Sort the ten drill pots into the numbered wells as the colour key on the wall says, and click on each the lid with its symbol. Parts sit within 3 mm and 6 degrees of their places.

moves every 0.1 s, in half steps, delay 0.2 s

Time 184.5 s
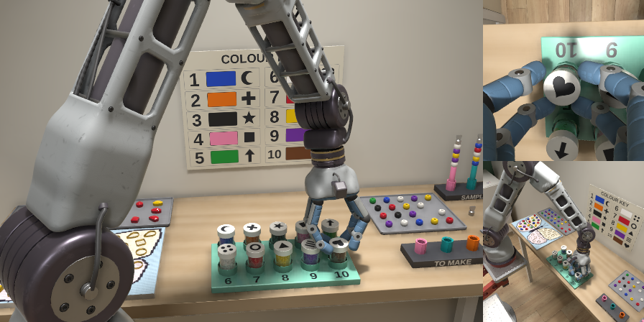C523 R541618430512597481401510493029t519477646i518522646m482518645r482481645e487486399

R499476508t500498500i500504500m500504500r500498500
R497454530t500498500i500503500r500498500
R496438557i500501500m500501500
R495436580
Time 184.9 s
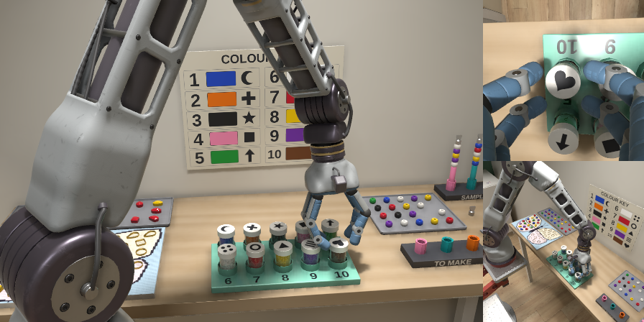C523 R541614431511597481401510494037t518474647i518527646m482526646r482475646e486485398

R494444591i500499500
R493452596
R492456599
R494464595
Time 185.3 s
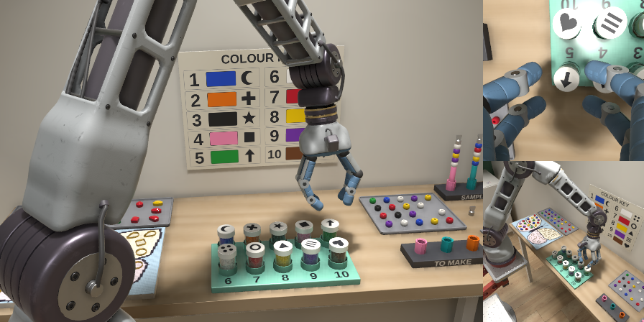C523 R540602448512597481401511493037t518474646i518527646m482526646r482474647e482485401

R494472588
R494482571
R497490551
R498496528
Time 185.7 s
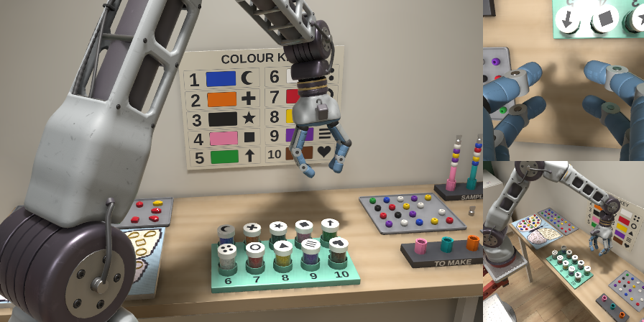C523 R538595467512597480401511493037t518474646i518527646m482526646r482474647e482489410

hold
hold
R500500500
hold
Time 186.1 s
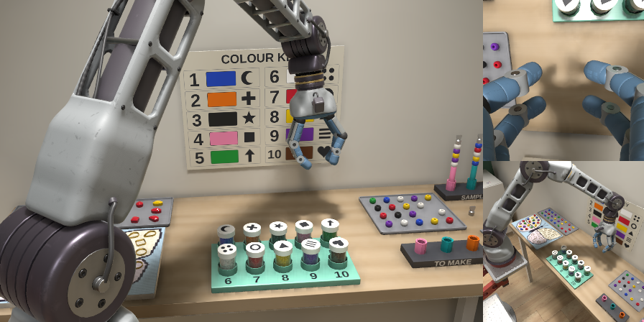C523 R538594472512597481401510493037t518474646i518527646m482526646r482474647e482492414

hold
hold
hold
hold
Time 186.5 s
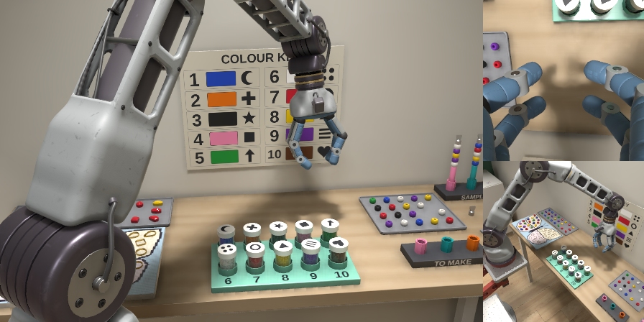C523 R538594472512597481401511493037t518474646i518527646m482526646r482474647e482492414

hold
hold
hold
hold
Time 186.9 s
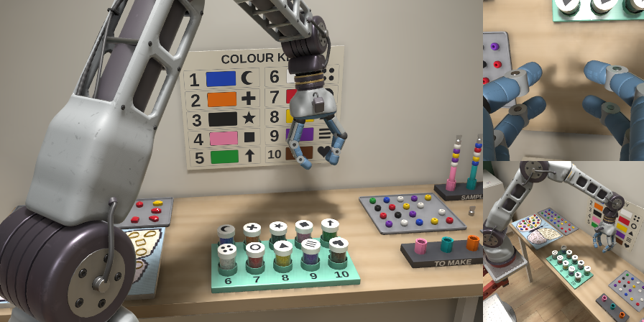C523 R538594472512597481401511493037t518474646i518527646m482526646r482474647e482492414

done
